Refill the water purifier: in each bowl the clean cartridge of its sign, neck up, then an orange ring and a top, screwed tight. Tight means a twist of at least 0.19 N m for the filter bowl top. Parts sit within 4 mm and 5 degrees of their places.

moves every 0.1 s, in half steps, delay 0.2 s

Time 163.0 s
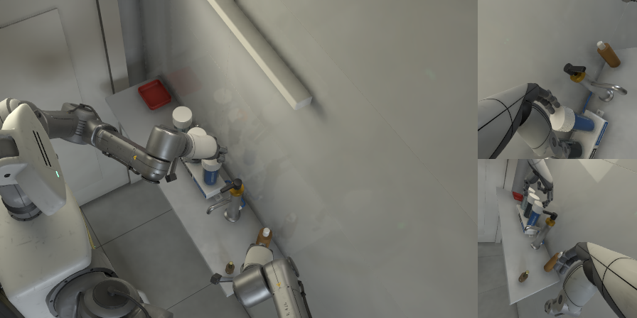C560 R536854370499600500530500595060t512513634i526588635m507589635r489543571e547757275 L500851449495595530402501480071t512491634i526400635m507407636r489457571e409841468

L462504523499498502500i499510501
L471506534i497511501
L484506541i498509500
L498506542501496504500i498507500
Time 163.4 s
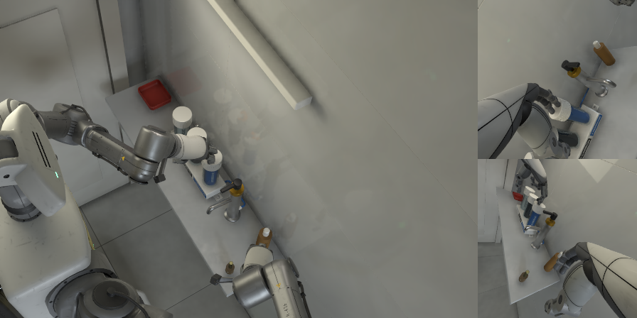C560 R536854370499600500530500595060t512513634i526588635m507589635r489543571e547757275 L493850451495595530402502479069t512491634i527403635m507407636r489457571e402841470

L510506539
L520504533i499503501
L529506525501498503500
L534506512i500499501
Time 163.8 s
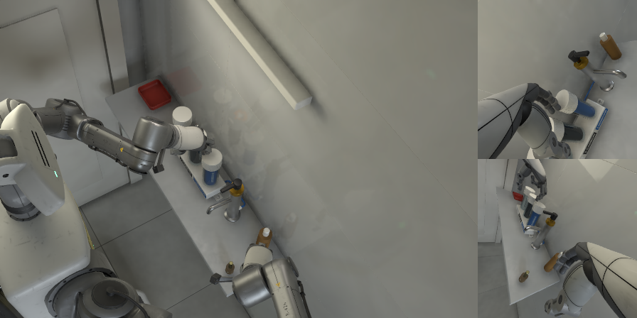C560 R536854370499600500530500595060t512513634i526588635m507589635r489543571e547757275 L494850458494595530403501477065t512491634i525411635m507407636r489457571e401839472

L536506500499498502500i500495500
L533506484499498502500i501492500
L527506471499498502500i502491500
L517504464i503492500
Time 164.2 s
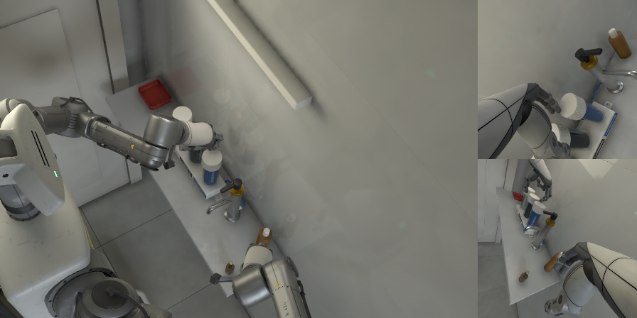C560 R535854370500600500530500595060t512513634i526588635m507589635r489543571e547757275 L501851460493595530403501476064t512491634i523414635m507407636r489457571e408839471

L504504459499498502500i503493500e525506483
L490504461i504494500
L480504466
L471504475499500502500
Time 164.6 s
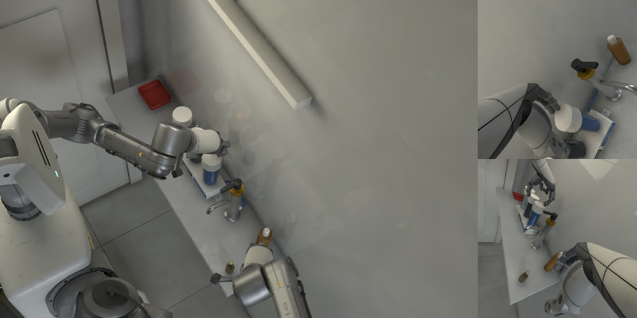C560 R536854370499600500530500595060t512513634i526588635m507589635r489543571e547757275 L504851453493595530404501474068t512491634i524406635m507407636r489457571e413840468

L463504485i503501501
L458502498499498502500i501504501
L458502511i500507501
L464504525i498510501
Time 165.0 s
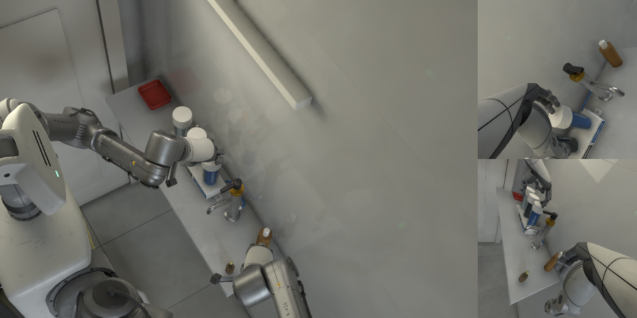C560 R536854370499600500530500595060t512513634i526588635m507589635r489543571e547757275 L498851448493595530404501473072t512491634i529398635m507407636r489457571e409842466

L473506535499498504500i497510500
L486506540499496504500i497510500
L500506542
L512506538i498507500
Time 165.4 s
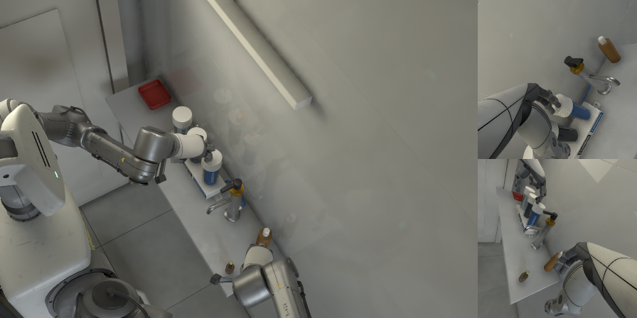C560 R536854370499600500530500595060t512513634i526588635m507589635r489543571e547757275 L492851452493595530404501472069t512491634i527405635m507407636r489457571e403842469

L523506531501498503500
L529506521i499501500
L533504507499496502500i500498501
L531504496i500494501
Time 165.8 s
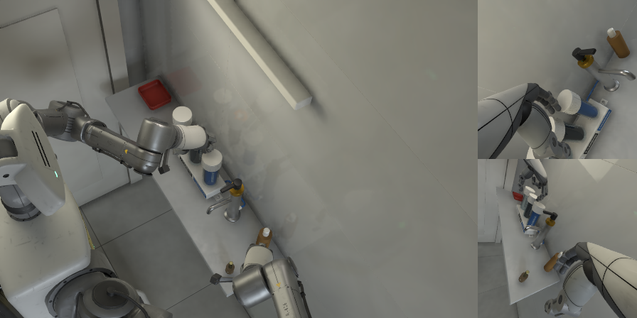C560 R536854370499600500530500595060t512513634i526588635m507589635r489543571e547757275 L496851459492595530404501471064t512491634i525415635m507407636r489457571e405840471

L522504486i501492501e531498496
L511504487i502491500
Li503492500
L499504497i503493500
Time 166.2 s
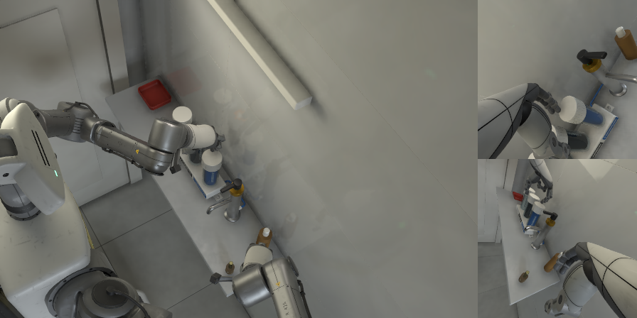C560 R536854370499600500530500595060t512513634i526588635m507589635r489543571e547757275 L501851458491595530405501469065t512491634i523412636m507407636r489457571e410840470

Li503493500
hold
Li503494500
hold
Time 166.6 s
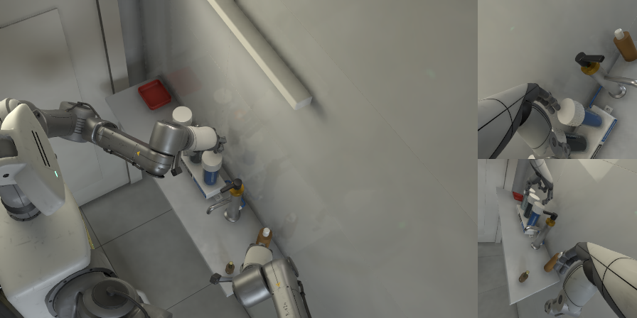C560 R535854370499600500530500595060t512513634i526588635m507589635r489543571e547757275 L501851457491595530405501469067t512491634i525408635m507407636r489457571e410840470

L500504500
L506504494499500502500
L512506485
L511506474499498502500
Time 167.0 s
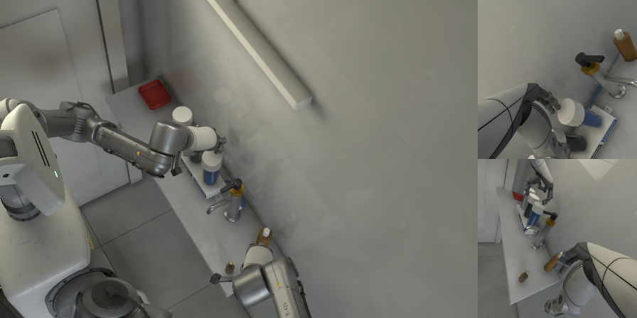C560 R536854370499600500530500595060t512513634i526588635m507589635r489543571e547757275 L502851457492595530405501469067t512491634i526408635m507407636r489457571e411840469

L506506466
L494506464499498502500
L483504464
L471504475499498504500i502499500
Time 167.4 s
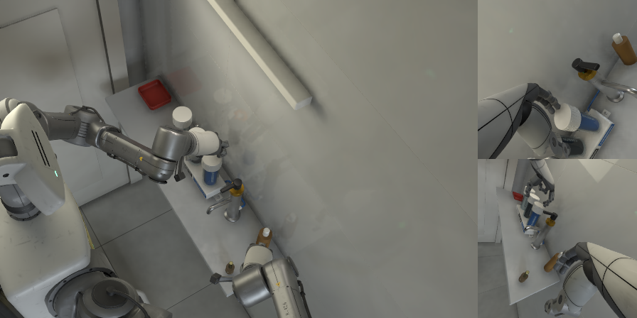C560 R536854370499600500530500595060t512513634i526588635m507589635r489543571e547757275 L503851452491595530405502468068t512491634i525405635m507407636r489457571e414842465

L462502487i501503500
L458502500499498502500i500506501
L457504515499498502500i499510501
L464506530499496502500i497511501
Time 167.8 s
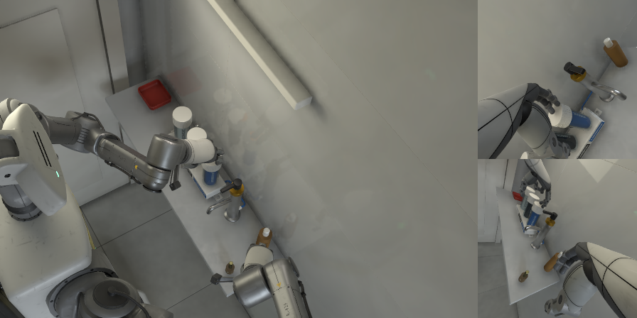C560 R536854370499600500530500595060t512513634i526588635m507589635r489543571e547757275 L498852447491595529406501466072t512491634i529398635m507407636r489457571e411844464

L476506538499496504500i497511501
L492506542i498509500e488488523
L504506542501496504500i498507500e498486523
L517506536
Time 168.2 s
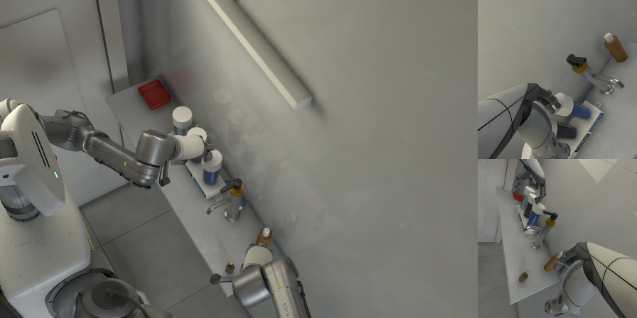C560 R535854370499600500530500595060t512513634i526588635m507589635r489543571e547757275 L493851452491595529406502465068t512491634i526406636m507407636r489457571e405843467

L525504526
L525504513499498502500i500500501
L522502503499496502500i501496501
L516490497496494499500i501492501
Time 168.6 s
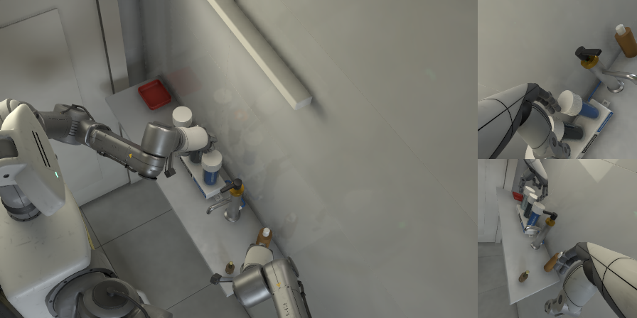C560 R536854370499600500530500595060t512513634i526588635m507589635r489543571e547757275 L497852458489595529407501463063t512491634i524416635m507407636r489457571e408841469

L516476497492490497500i502491500
L525472496487484493500i501494499
L534482493482478490500i500498499
L535500491481474487500
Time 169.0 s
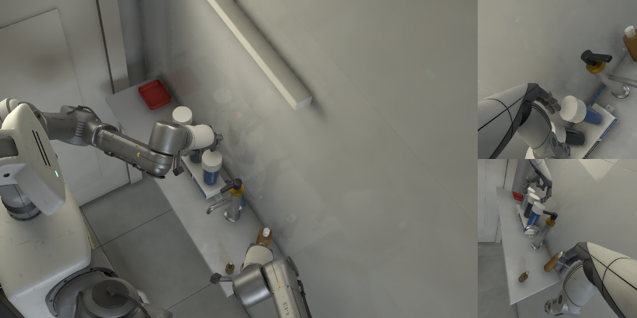C560 R536854370499600500530500595060t512513634i526588635m507589635r489543571e547757275 L501849457489596525409501458067t512491634i526408636m507407636r489457571e414842466

L532512494481474487500
L518526498481474487500
L506540500481476487500
L497542503485482488500e472518477
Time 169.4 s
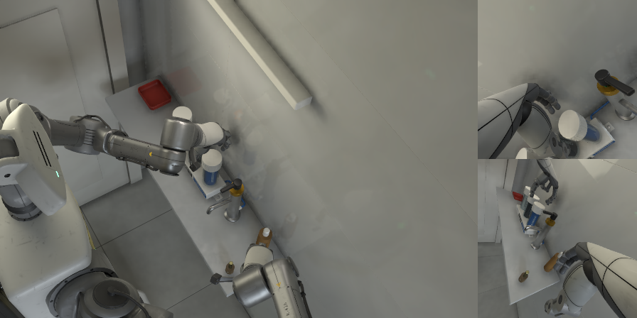C560 R536854370499600500530500595060t512513634i526588635m507589635r489543571e547757275 L508850455494599510418501442067t512491634i525407635m507407636r489457571e418845458

L495536502490488492500e477512488
L495520502
hold
hold
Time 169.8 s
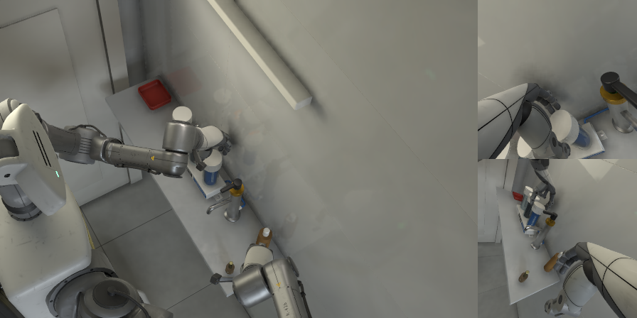C560 R536854370499600500530500595060t512513634i526588635m507589635r489543571e547757275 L509858455500600500426500433067t512491634i525407635m507407636r489457571e413848455

hold
L498498499t500498500i500502500m500502499
L498498499500502500500t501494500i500506500m500505499
Lm500505500
Lt501495500i500505500m500505500
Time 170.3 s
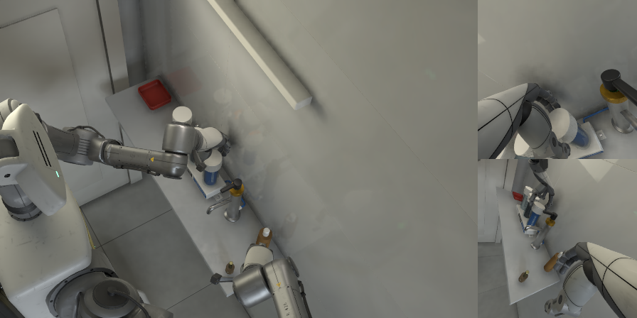C560 R536854370499600500530500595060t512513634i526588635m507589635r489543571e547757275 L509858455500600500426500433065t512490634i525409635m507409635r489457571e413848455

Lt501496500i500505500m500505500
Lt500501500i500505500m500505500
Lt500496500i500501500m500502500
L496500501500504500500t501485499i500505500m500505499r500500498
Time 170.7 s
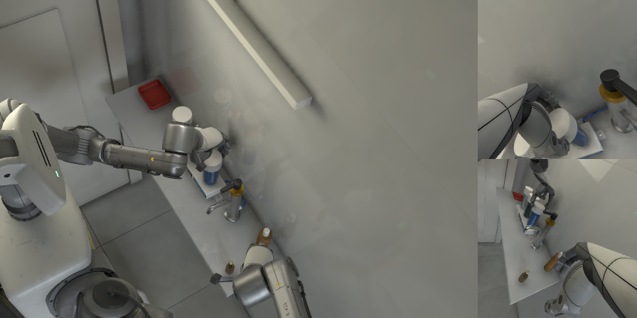C560 R536854370499600500530500595060t512513634i526588635m507589635r489543571e547757275 L509858455500600500425500433055t513486634i525415635m507415635r489457571e413848455

L496500501500526500500t502475496i499510499m500509497r500500497
L497500501500552500500t502474495i499512498m500511497r500500497
L497498501500574500500t502473495i499515498m500514497r500500497
L497498501499582497500t502474495r500500497
L497498501499578497500t502474495r500500497
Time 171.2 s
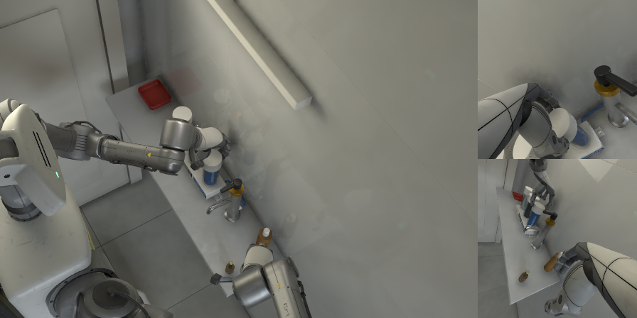C560 R536854370499600500530500595060t512513634i526588635m507589635r489543571e547757275 L509858455499600501412500453052t513483634i526415635m507415635r489457568e408845463

L497498501498568499500t502473494r500500497
L498498499498542499500t502473494r500499497
Lt502473495r500499497
Lt502473495
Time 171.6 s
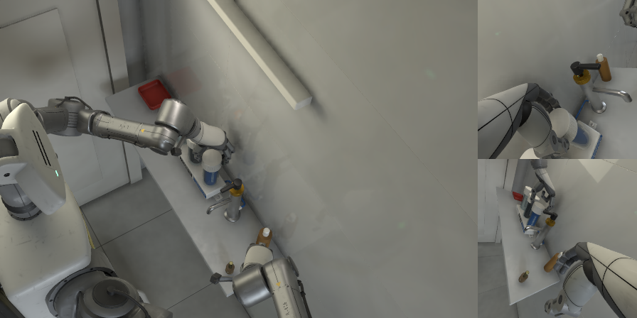C560 R536854370499600500530500595060t512513634i526588635m507589635r489543571e547757275 L509858455500600501400500503051t513483634i526416635m507416635r489456564e403836476

Lt502473494r500499498
Lt502473494
Lt502473494r500498499
L498498499500502500500t502473495
L499498497t502473495
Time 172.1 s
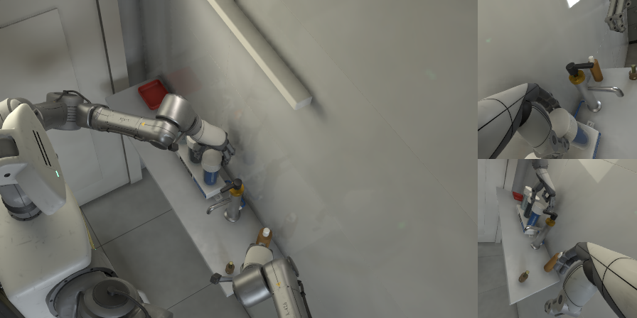C560 R536854370499600500530500595060t512513634i526588635m507589635r489543571e547757275 L509858455500600500400500505051t513483634i526416635m507416635r489454561e402836476

Lt502473495
Lt502473494
Lt502473494i498513498
Lt502473494
L496498499500512500500t502473494
L496498499500534500500t502473494
